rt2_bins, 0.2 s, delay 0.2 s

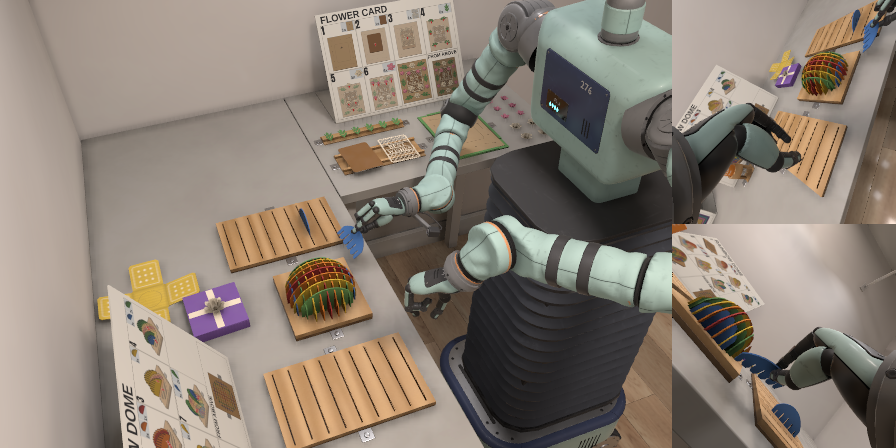R 481 -115 65, 82 -3 -58, 57 15 81, 0, tips 13 33 104, 14 43 105, 5 37 55. L 486 227 170, 0 0 -100, -88 48 0, 8, tips 13 -24 104, 13 -53 105, 5 -37 63. Base. Camera 821 829 972, -22 -72 -66, -94 33 -4

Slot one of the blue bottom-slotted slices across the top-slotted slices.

0 133 128 133 123 150 143 254 128 128 128 128 128 128 128 128 128 128 128 128 128 128 128 229 128 128 128 128 128 128 128 128 128 128 128 128
